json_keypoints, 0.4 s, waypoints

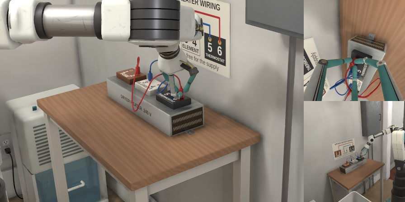R 624 -128 120, 43 36 -83, -87 42 -27, 12, tips 0 -15 199, 6 3 197, -13 9 200. Camera -251 -1286 719, 51 77 -40, 82 -57 -6
{"arm": {"points": [571.9, -171.7, 219.4, 637.9, -135.0, 124.7, 609.8, -121.5, 116.0], "thumb": [0.0, -15.1, 198.6], "index": [5.8, 3.0, 196.7], "middle": [-13.4, 9.0, 199.6]}}

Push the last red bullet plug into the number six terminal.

{"arm": {"points": [553.0, -185.9, 250.0, 641.5, -158.8, 163.4, 570.9, -124.2, 140.7], "thumb": [0.0, -37.7, 199.9], "index": [32.3, 19.0, 199.7], "middle": [-32.6, 19.3, 199.8]}}
